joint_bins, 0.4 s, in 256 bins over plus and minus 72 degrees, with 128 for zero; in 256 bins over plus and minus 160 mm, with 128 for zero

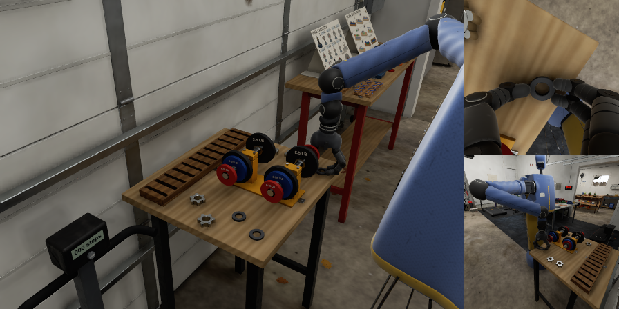R joints 92 57 -114 122 -71 -12 -61, 587 -356 7, 1 0 -100, -84 -55 0, 36, tips 0 -31 159, 15 28 160, -15 28 160. Torso joints 736. Base. Camera -73 807 831, 61 -62 -50, -71 -70 1

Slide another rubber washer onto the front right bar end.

129 141 133 124 140 150 101 36 128 128 128 128 127 128 128 128 128 129 128 128 128
